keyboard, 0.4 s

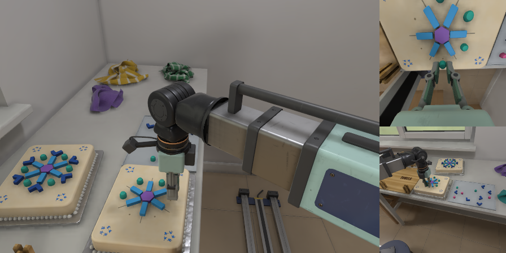R -24 450 424, 0 100 0, 7 0 100, 16. Base. Camera 538, 2 54 84, 100 -3 0

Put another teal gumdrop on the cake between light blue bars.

> d2 f13 s1 x2
